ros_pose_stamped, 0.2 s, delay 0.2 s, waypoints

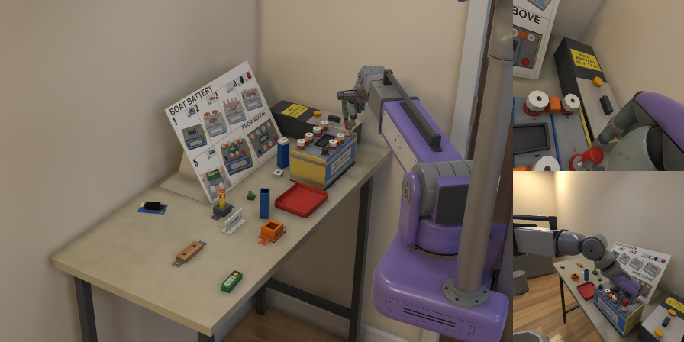R 471 -569 146, 2 -1 -100, 64 -77 2, 0, tips 15 36 121, 16 64 122, 7 33 70, -8 28 64, -17 31 56. Base. Camera -220 1504 1245, 37 -78 -50, -90 -44 0
pose: {position: {x: 0.4713, y: -0.5689, z: 0.1455}, orientation: {x: 0.939, y: 0.342, z: 0.006, w: 0.009}}
gripper: {position: 0.0000}
thumb: {thumb_x: 0.0155, thumb_y: 0.0361, thumb_z: 0.1213}
index: {index_x: 0.0156, index_y: 0.0643, index_z: 0.1223}
middle: {middle_x: 0.0070, middle_y: 0.0327, middle_z: 0.0703}
ring: {ring_x: -0.0080, ring_y: 0.0284, ring_z: 0.0645}
little: {little_x: -0.0171, little_y: 0.0311, little_z: 0.0563}
base: {forward: 0.0000, left: 0.0000, turn_left: 0.000}

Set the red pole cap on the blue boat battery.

pose: {position: {x: 0.4711, y: -0.5705, z: 0.1433}, orientation: {x: 0.939, y: 0.343, z: 0.006, w: 0.009}}
thumb: {thumb_x: 0.0171, thumb_y: 0.0480, thumb_z: 0.1169}
index: {index_x: 0.0173, index_y: 0.0527, index_z: 0.1196}
middle: {middle_x: 0.0070, middle_y: 0.0320, middle_z: 0.0708}
ring: {ring_x: -0.0081, ring_y: 0.0285, ring_z: 0.0631}
little: {little_x: -0.0167, little_y: 0.0311, little_z: 0.0569}
base: {forward: -0.0002, left: 0.0001, turn_left: 0.000}
